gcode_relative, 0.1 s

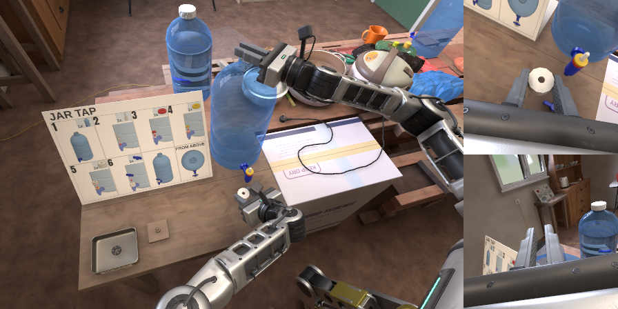R 690 -109 415, 95 32 -1, 32 -95 0, 14. L 485 16 99, 76 -10 -65, -13 -99 0, 34. Base. Camera 306 283 759, 39 -41 -82, -64 -76 8

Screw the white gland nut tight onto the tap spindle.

T1 G91 G1 X0.0 Y0.0 Z0.0 A0.0 B0.0 C0.0 S14.1
T2 G91 G1 X1.7 Y-17.0 Z7.3 A0.0 B0.0 C3.5 S0.0
